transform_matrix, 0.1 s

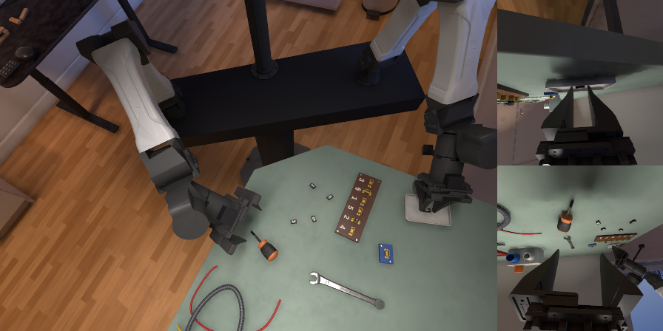R 470 -90 115, 32 66 -68, -81 56 16, 75. L 466 342 17, 74 -18 -65, 23 97 0, 26. Camera 610 -7 738, -41 -10 -90, 10 98 -16
right matrix: -0.489 -0.810 0.323 0.470 -0.500 0.564 0.657 -0.090 -0.714 0.160 -0.681 0.115; gripper: 0.075
left matrix: -0.628 0.233 0.742 0.466 0.147 0.973 -0.180 0.342 -0.764 -0.004 -0.645 0.017; gripper: 0.026

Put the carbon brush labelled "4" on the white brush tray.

right matrix: -0.489 -0.811 0.322 0.469 -0.501 0.563 0.657 -0.089 -0.714 0.160 -0.681 0.115
left matrix: -0.636 0.232 0.736 0.463 0.145 0.973 -0.182 0.341 -0.758 -0.008 -0.652 0.022; gripper: 0.055
